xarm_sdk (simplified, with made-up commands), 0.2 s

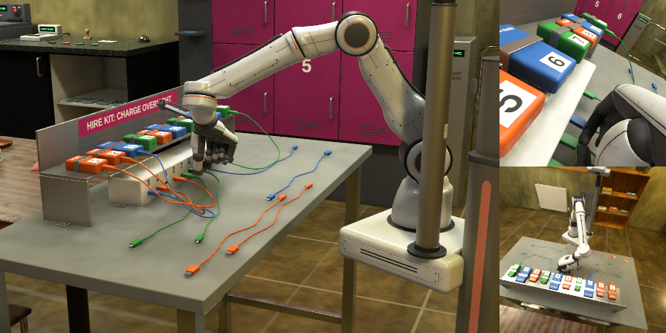R 591 293 843, 17 7 -98, 40 -92 0, 0, tips 22 55 154, 27 76 157, 9 62 100, -14 58 89, -31 56 80. Base. Camera -864 1466 1401, 70 -66 -28, -68 -73 0
arm.set_servo_cartesian([591.0, 292.7, 842.8, 179.9, -10.7, 23.7])
arm.set_gripper_position(0)
arm.move_thumb(22.4, 55.4, 154.4)
arm.move_index(26.6, 75.7, 157.3)
arm.move_middle(8.7, 61.7, 100.3)
arm.move_ring(-13.7, 58.1, 88.6)
arm.move_little(-30.7, 56.3, 80.2)
base.move(0.0, 0.0, 0.0)

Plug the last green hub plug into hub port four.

arm.set_servo_cartesian([592.5, 293.9, 843.9, 179.9, -10.6, 24.1])
arm.set_gripper_position(3)
arm.move_thumb(24.4, 50.9, 154.4)
arm.move_index(25.5, 81.7, 156.3)
arm.move_middle(8.8, 61.7, 103.3)
arm.move_ring(-14.2, 57.6, 90.9)
arm.move_little(-30.1, 56.2, 82.2)
base.move(0.2, 0.1, 0.0)
